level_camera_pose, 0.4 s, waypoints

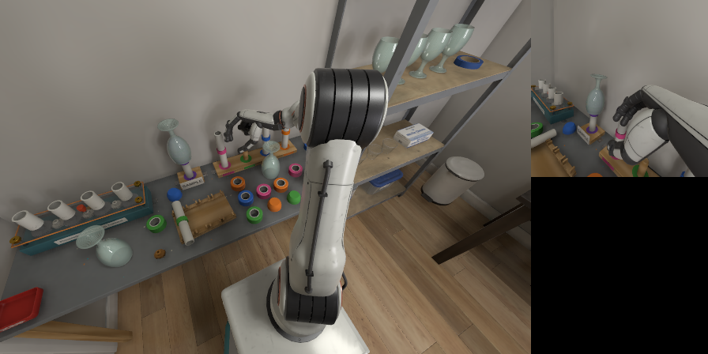R -119 532 625, -56 81 -14, -69 -37 62, 43, tips 21 34 176, 34 98 178, 9 99 178, -14 57 94, -31 55 85. Base. Camera 763, 0 76 65, 100 0 0
R470633406444581486431463562043t500500500i500500500m500500500r500500500l500500500 B500500500

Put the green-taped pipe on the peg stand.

R451640389464591481408469524043t500499500i500501500
